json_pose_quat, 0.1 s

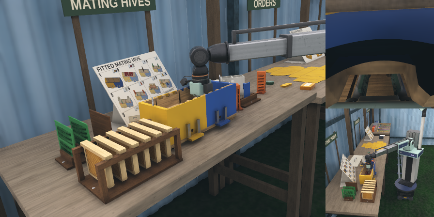R 857 -204 41, 0 0 -100, -88 -48 0, 18. Camera 1206 748 408, -19 -93 -31, -97 23 -10
{"arm": {"position": [0.857, -0.204, 0.041], "rotation": [0.001, 0.859, -0.512, 0.000], "gripper": 0.018}}

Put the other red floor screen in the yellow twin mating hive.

{"arm": {"rotation": [0.001, 0.859, -0.513, 0.000], "gripper": 0.022}}
